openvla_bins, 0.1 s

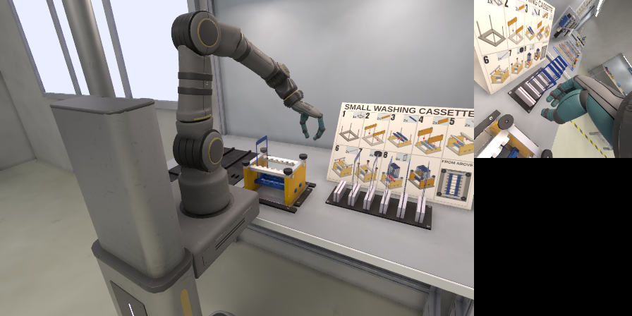R 238 -72 850, 10 91 40, 84 13 -52, 15, tips 13 26 104, 18 53 105, 3 53 105. Base. Camera 502, -8 -91 -40

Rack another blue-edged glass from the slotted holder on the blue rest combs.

148 132 121 128 129 130 49 128 128 128 128 128 128 128 128 128 128 128 128
